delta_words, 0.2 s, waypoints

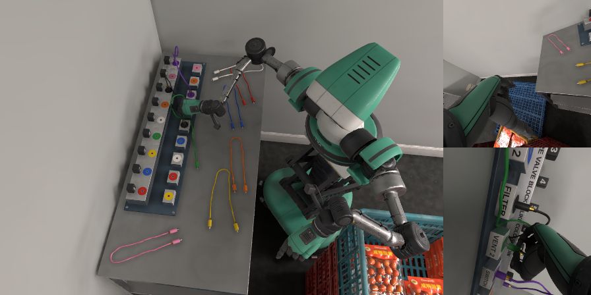R -202 1344 1066, -34 45 82, -92 1 -39, 2, tips 18 35 106, 18 58 108, 6 46 61, -10 44 55, -22 42 50. L 202 1095 302, 0 100 0, 86 0 51, 72, tips 15 12 123, 16 -105 124, 6 -43 74, -10 -40 66, -22 -39 60. Base. Camera 1412, -2 86 52, 100 2 0

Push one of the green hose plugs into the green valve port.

R right 1 down 5 near 1 tipaway 0 close 2t501514492i504483487m500500501r500500501l500500501 L right 0 close 1t500500500i500500500m500500500r500500501l500500500 B500500500
